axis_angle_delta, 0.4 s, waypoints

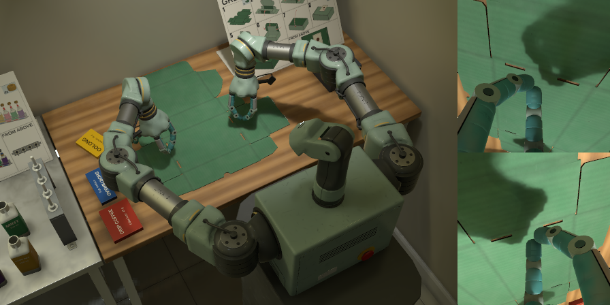R 578 -82 851, -22 18 -96, -74 62 28, 69, tips 0 -110 127, 8 4 147, -8 4 147. L 577 181 851, -21 -18 -96, 73 62 -28, 70, tips 0 112 126, 7 -4 147, -7 -4 147. Base. Camera -495 460 2262, 55 -25 -80, -46 -89 -4

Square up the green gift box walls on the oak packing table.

right position: 0.1 0.2 -1.3; rotation: -0.89 -0.07 -0.44 0.1; gripper: 6.9; thumb: 0.0 -0.1 -0.1; index: 0.0 0.0 0.0; middle: 0.0 0.0 0.0
left position: 0.2 0.2 -1.3; rotation: -0.06 -1.00 -0.06 0.2; gripper: 6.9; thumb: 0.0 0.0 0.0; index: 0.0 0.0 0.0; middle: 0.0 0.0 0.0
base: 0.0 0.0 0.0
